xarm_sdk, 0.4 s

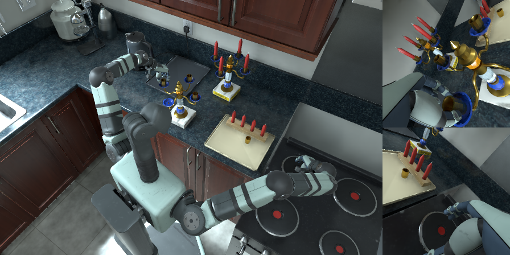R 580 -364 150, -12 23 -97, 90 44 0, 74, tips 12 -4 104, 20 83 105, 5 83 105, -8 34 55. L 515 425 245, 0 1 -100, -93 36 1, 14, tips 11 -21 105, 16 -56 106, 5 -38 58, -8 -35 52. Base. Camera -175 -429 1212, 45 43 -78, 68 -74 -1
right.set_servo_cartesian([580.2, -364.4, 150.5, -179.8, -14.9, 115.8])
right.set_gripper_position(782)
right.move_thumb(12.5, -3.9, 104.4)
right.move_index(20.1, 83.0, 105.3)
right.move_middle(5.2, 82.8, 105.4)
right.move_ring(-8.2, 33.9, 55.3)
left.set_servo_cartesian([514.7, 425.3, 245.5, 179.6, 0.7, -111.1])
left.set_gripper_position(143)
left.move_thumb(11.3, -20.7, 104.5)
left.move_index(15.9, -56.3, 105.9)
left.move_middle(5.4, -37.5, 58.1)
left.move_ring(-8.4, -34.9, 52.3)
base.move(0.0, 0.0, 0.0)

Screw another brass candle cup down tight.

right.set_servo_cartesian([579.8, -364.6, 150.5, -179.8, -14.9, 115.8])
right.set_gripper_position(784)
right.move_thumb(12.4, -4.6, 104.6)
right.move_index(20.1, 82.4, 105.3)
right.move_middle(5.2, 83.0, 105.4)
right.move_ring(-8.2, 34.0, 54.9)
left.set_servo_cartesian([514.3, 425.2, 245.5, 179.6, 0.7, -111.2])
left.set_gripper_position(0)
left.move_thumb(4.4, -35.6, 102.7)
left.move_index(20.9, -41.5, 103.0)
left.move_middle(5.4, -37.6, 57.9)
left.move_ring(-8.4, -34.9, 51.9)
base.move(-0.1, 0.1, 0.0)
